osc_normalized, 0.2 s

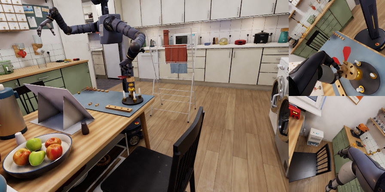R 607 -59 1314, 0 0 -100, 100 1 0, 96, tips 15 -12 123, 21 106 124, 4 106 125, -13 107 122, -28 104 102. L 176 658 985, 6 2 -100, -34 94 0, 0, tips 15 -36 124, 16 -57 126, 7 -45 63, -10 -43 56, -22 -42 51. Base. Camera 681 1790 1270, -46 -82 -35, -86 51 -7

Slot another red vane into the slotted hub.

[0.000, 0.000, 0.000, 0.000, 0.000, 0.000, -1.00, 0.000, 0.000, 0.000, 0.000, 0.000, 0.000, 0.000, 0.000, 0.000, 0.000, 0.000, 0.000, 0.000, 0.000, 0.000, 0.000, -0.008, 0.049, 0.000, 0.000, 0.000, 0.88, 0.000, 0.009, 0.000, -0.003, -0.009, -0.001, 0.000, 0.003, 0.026, 0.000, 0.007, 0.019, 0.000, 0.010, 0.011, 0.000, 0.000, 0.000]
